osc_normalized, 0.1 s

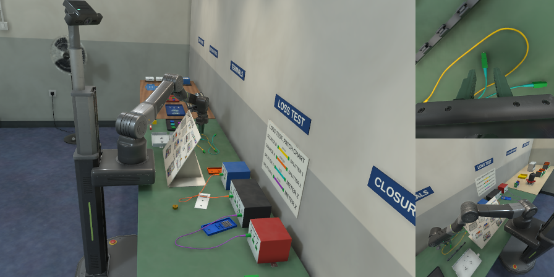R 516 570 55, 0 0 -100, 55 83 0, 30. Base. Camera 114 -1559 923, 19 90 -39, 98 -18 6

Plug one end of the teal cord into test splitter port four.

[-0.008, 0.002, -0.074, -0.001, 0.001, 0.014, 0.60, 0.000, 0.000, 0.000]
